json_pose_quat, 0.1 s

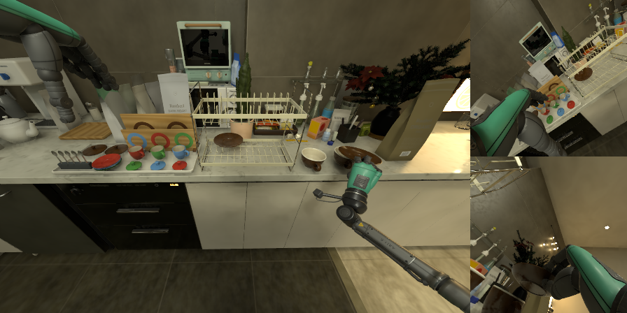R 603 -459 116, 82 -56 -10, 9 -6 99, 0, tips 13 36 124, 22 51 125, 2 50 125, -10 43 56, -22 42 51. L 419 250 397, 17 0 -99, -99 0 -17, 96, tips 15 12 123, 21 -106 124, 4 -106 125, -13 -107 122, -28 -104 102. Base. Head 0 30. Camera 138 0 473, 81 0 -58, 0 -100 0
{"right": {"position": [0.603, -0.459, 0.116], "rotation": [0.591, 0.657, 0.347, 0.314], "gripper": 0.000, "thumb": [0.013, 0.036, 0.124], "index": [0.022, 0.051, 0.125], "middle": [0.002, 0.050, 0.125], "ring": [-0.010, 0.043, 0.056], "little": [-0.022, 0.042, 0.051]}, "left": {"position": [0.419, 0.250, 0.397], "rotation": [0.060, -0.704, 0.705, -0.058], "gripper": 0.096, "thumb": [0.015, 0.012, 0.123], "index": [0.021, -0.106, 0.124], "middle": [0.004, -0.106, 0.125], "ring": [-0.013, -0.107, 0.122], "little": [-0.028, -0.104, 0.102]}, "base": [0.000, 0.000, 0.000], "head": [0.001, 0.519]}

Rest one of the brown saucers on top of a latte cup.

{"right": {"position": [0.657, -0.471, 0.105], "rotation": [0.596, 0.653, 0.345, 0.315], "thumb": [0.016, 0.055, 0.117], "index": [0.020, 0.039, 0.119], "middle": [0.005, 0.037, 0.117], "ring": [-0.011, 0.042, 0.056]}, "head": [0.002, 0.521]}
